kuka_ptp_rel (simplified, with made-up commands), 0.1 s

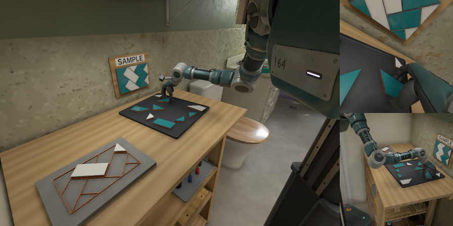R joints -20 41 36 86 26 -59 31, 336 -645 21, 1 0 -100, 57 -82 0, 46, tips 15 15 125, 24 76 126, 6 76 125, -10 40 66, -22 39 60. Torso joints 812. Base. Camera 294 263 424, 3 -87 -49, -100 -2 -1

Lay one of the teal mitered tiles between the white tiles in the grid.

GRIP(30.2)
SET_thumb({thumb_x 1.0, thumb_y 4.2, thumb_z -1.0})
SET_index({index_x 0.2, index_y -2.6, index_z -0.1})
SET_middle({middle_x 0.0, middle_y -2.4, middle_z 0.1})
SET_ring({ring_x 0.1, ring_y -0.2, ring_z -2.1})
SET_little({little_x 0.5, little_y -0.5, little_z -2.8})
